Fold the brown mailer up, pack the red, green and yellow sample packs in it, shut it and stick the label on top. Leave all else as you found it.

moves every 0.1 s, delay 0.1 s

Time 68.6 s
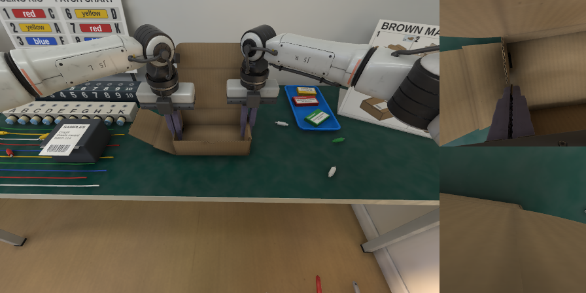C548 R518609360500600499600500500008e571538308 L466606353500600507600500499002e411536298 E497549

L500501501
L500503502497500499500
L500505504494500500500
L500507503492500500500
L501509502491500500500
L501510503491499500500
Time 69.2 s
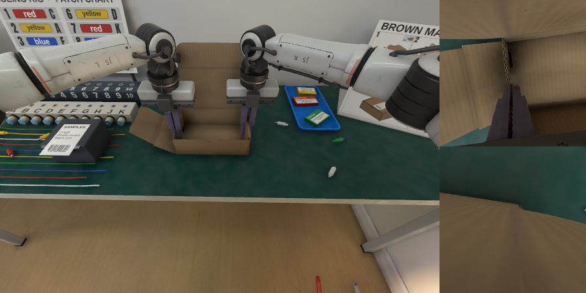C548 R518609361500600498600500499008e570538308 L466606354500600501600500499002e414537299 E497549

L501510503492499500500
R500504500 L500510502494499500500
hold
hold
hold
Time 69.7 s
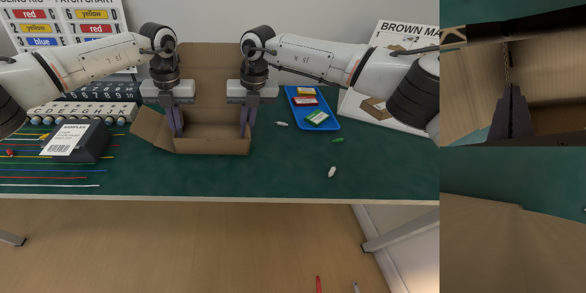C548 R518609361500600499600500498008e571538308 L466607355500600493600500499002e419538301 E497549

L501510504497501501500
L501511507495502501500
L501511507496501500500
L501510504497500500518
L500507503500499500500
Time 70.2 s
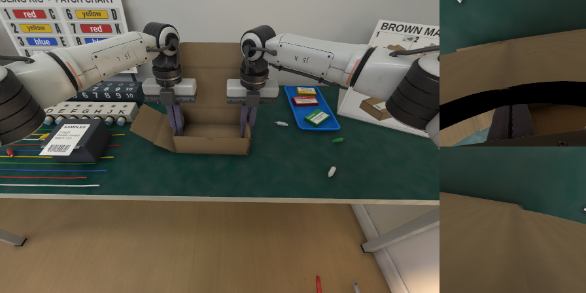C548 R518609361500600499600500497008e571538308 L466608356500599487600500497002e425538302 E497549

L500502501503499500500
L500487500506500500500
L501467498508500499500
L502457498511500496500
L505459498513500492480
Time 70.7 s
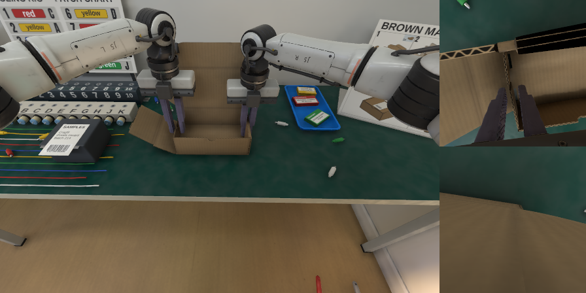C548 R518609360500600499600500500008e571538308 L466599355501600497600499497020e419535300 E497549

L519469494517502487500e459488483
L536480489522505483500
L546486485525507480500
L550490484525507479500
L554495487525508479500
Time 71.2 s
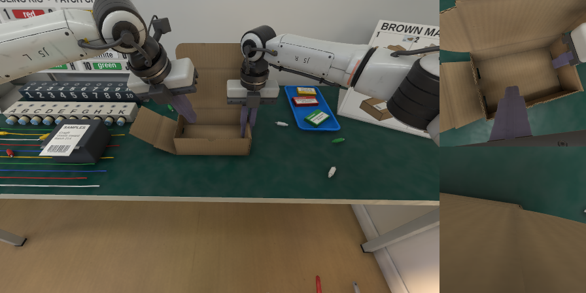C548 R519609360500600499600500500008e571538308 L482585350530589535595474484000e398531291 E497549

L558500491525510481500
L560507496524511484500
L559511500522511487500
L545513501515507491500
L528515503507503495500
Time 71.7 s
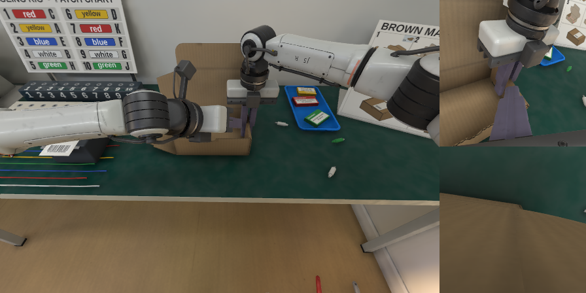C548 R518609360500600499600500500008e571538308 L513587347561555558579461454000e397548291 E497549

R500505500499501500500 L513517504
R500507500499502500500 L504518502
L500518501
L500520500
R500507500499501500500 L499524501498500502500
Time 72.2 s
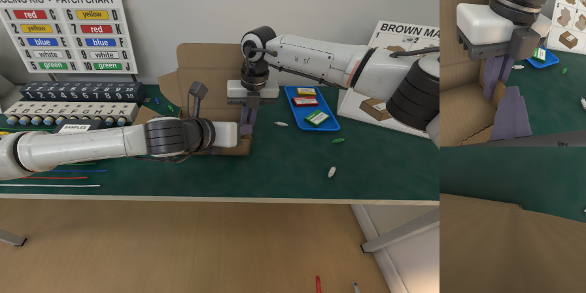C548 R519610361500600499600500499008e571538308 L518592348564548560577460450000e402558291 E497549

L499527501
L499528501
hold
hold
R500507501499501499506
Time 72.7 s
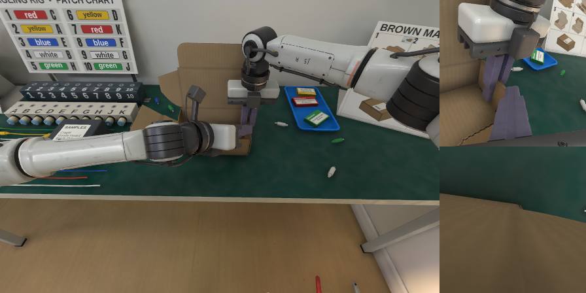C548 R519610361499600499600501499008e571538309 L518592348566545560576460448000e401560291 E497549

R500508501
R500509501 L499529501
R501510501 L499530501
hold
L499530501
hold
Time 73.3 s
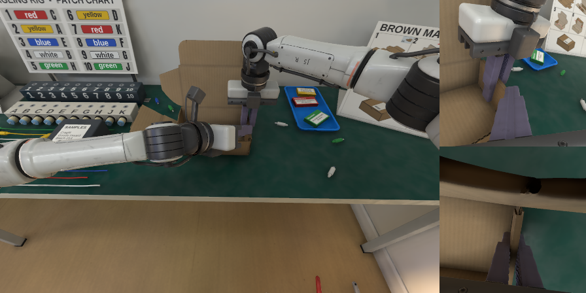C548 R519610361499600499600501498009e571539309 L518592349566545561575460448000e401560291 E497549

hold
hold
hold
hold
hold
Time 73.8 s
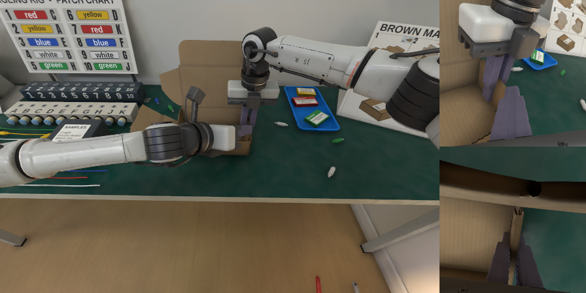C548 R519610361499600499600501498009e571539309 L518592349566545561575460448000e401561290 E497549

hold
hold
hold
hold
hold
